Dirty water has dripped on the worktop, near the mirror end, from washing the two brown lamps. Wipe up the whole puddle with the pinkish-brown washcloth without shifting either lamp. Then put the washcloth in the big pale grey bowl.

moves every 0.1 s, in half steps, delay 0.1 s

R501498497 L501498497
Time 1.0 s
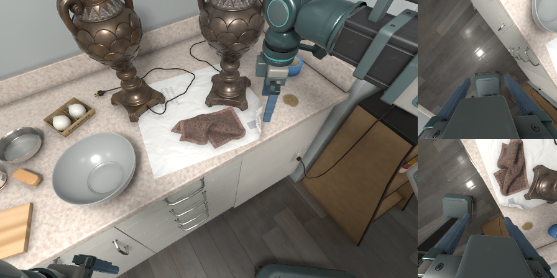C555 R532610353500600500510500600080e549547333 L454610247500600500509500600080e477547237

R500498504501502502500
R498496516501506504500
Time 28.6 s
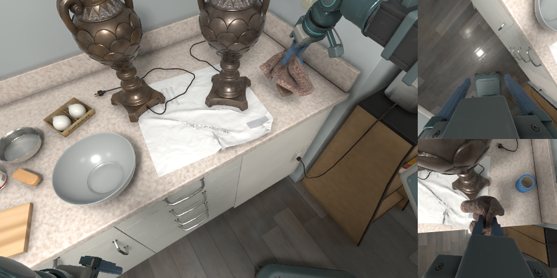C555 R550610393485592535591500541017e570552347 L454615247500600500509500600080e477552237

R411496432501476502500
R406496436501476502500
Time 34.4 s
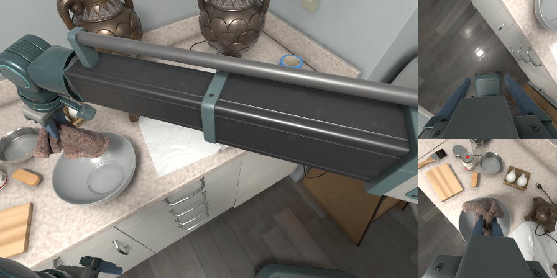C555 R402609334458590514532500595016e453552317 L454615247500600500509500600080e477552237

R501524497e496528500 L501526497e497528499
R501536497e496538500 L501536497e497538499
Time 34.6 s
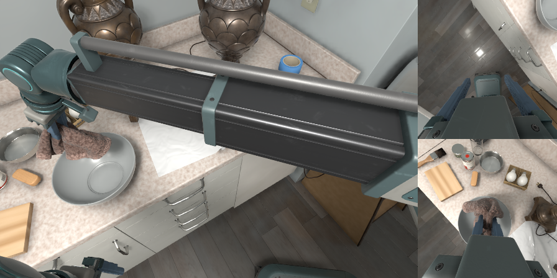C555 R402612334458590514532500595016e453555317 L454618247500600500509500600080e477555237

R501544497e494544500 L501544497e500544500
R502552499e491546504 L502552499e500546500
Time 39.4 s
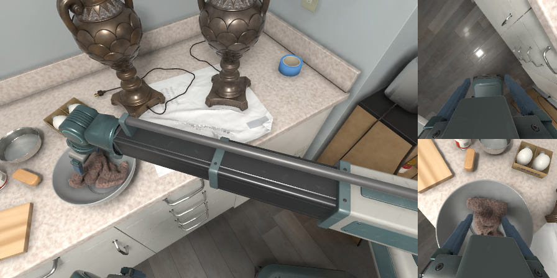C555 R402645334457589515532500595068e454590316 L454652247500600500509500600080e477590237

R502440499e498454501 L502438499e498454501
R502446499e496454501 L502442499e498454501
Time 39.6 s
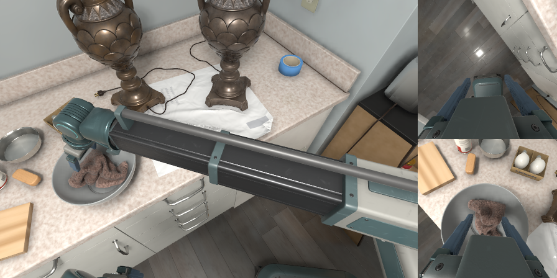C555 R402640334457589515532500595068e454585316 L454647247500600500509500600080e477585237

R502456499e490456502 L502452499e500456500
R502472499e492472501 L502470499e500472500
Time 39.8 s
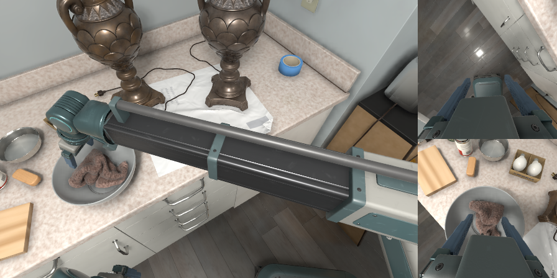C555 R402635334458590514532500595068e453578317 L454641247500600500509500600080e477578237

hold
hold
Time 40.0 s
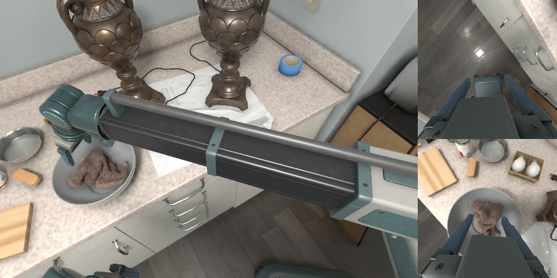C555 R402633334458590514532500595068e453577317 L454640247500600500509500600080e477577237

hold
hold
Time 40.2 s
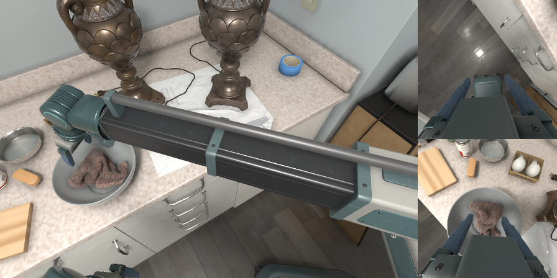C555 R402634334458590514532500595068e453577317 L454640247500600500509500600080e477577237

hold
hold
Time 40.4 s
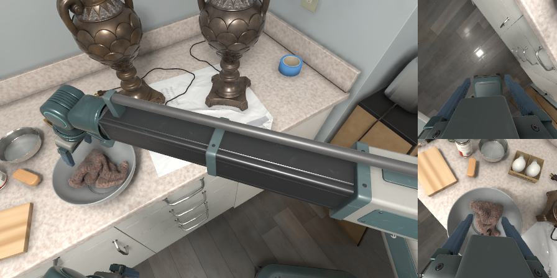C555 R402634334458590514532500595068e453577317 L454640247500600500509500600080e477577237

hold
hold
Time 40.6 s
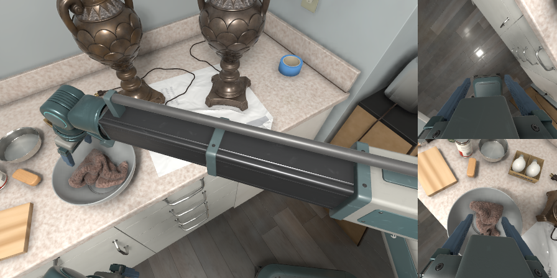C555 R402634334458590514532500595068e453577317 L454640247500600500509500600080e477577237

hold
hold
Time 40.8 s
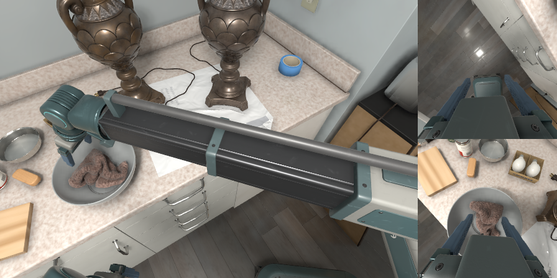C555 R402634334458590514532500595068e453577317 L454640247500600500509500600080e477577237

hold
hold
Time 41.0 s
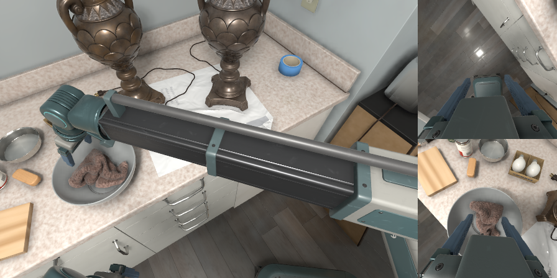C555 R402634334458590514532500595068e453577317 L454640247500600500509500600080e477577237

hold
hold
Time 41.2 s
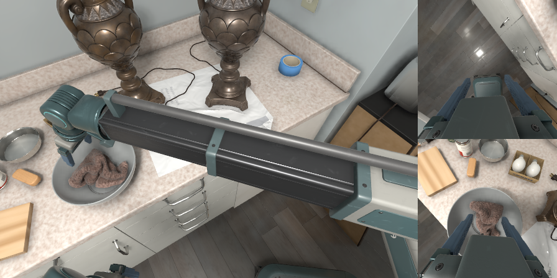C555 R402634334458590514532500595068e453577317 L454640247500600500509500600080e477577237

hold
hold
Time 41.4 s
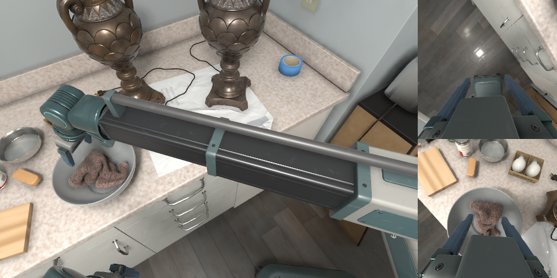C555 R402634334458590514532500595068e453577317 L454640247500600500509500600080e477577237

hold
